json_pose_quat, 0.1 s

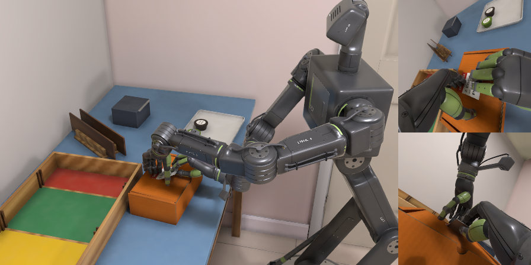R 566 31 116, 81 -33 -48, 44 -18 88, 0, tips 15 42 123, 21 53 125, 5 53 124, -12 50 121, -28 52 109. L 609 45 108, -3 9 -100, -34 93 10, 70, tips 15 -4 125, 21 -89 126, 4 -89 125, -13 -91 122, -28 -93 108. Base. Camera 581 1248 996, -7 -85 -52, -100 8 -1
{"right": {"position": [0.566, 0.031, 0.116], "rotation": [0.425, 0.713, 0.479, 0.286], "gripper": 0.000, "thumb": [0.015, 0.042, 0.123], "index": [0.021, 0.053, 0.125], "middle": [0.005, 0.053, 0.124], "ring": [-0.012, 0.050, 0.121], "little": [-0.028, 0.052, 0.109]}, "left": {"position": [0.609, 0.045, 0.108], "rotation": [0.005, 0.174, -0.984, -0.048], "gripper": 0.070, "thumb": [0.015, -0.004, 0.125], "index": [0.021, -0.089, 0.126], "middle": [0.004, -0.089, 0.125], "ring": [-0.013, -0.091, 0.122], "little": [-0.028, -0.093, 0.108]}, "base": [0.000, 0.000, 0.000]}

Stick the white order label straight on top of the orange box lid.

{"right": {"position": [0.566, 0.032, 0.116], "thumb": [0.015, 0.046, 0.122], "index": [0.021, 0.049, 0.123], "middle": [0.005, 0.051, 0.123]}, "left": {"position": [0.608, 0.047, 0.101], "rotation": [0.009, 0.173, -0.983, -0.060], "gripper": 0.073, "thumb": [0.015, -0.003, 0.125], "index": [0.022, -0.091, 0.126], "middle": [0.004, -0.092, 0.126]}}
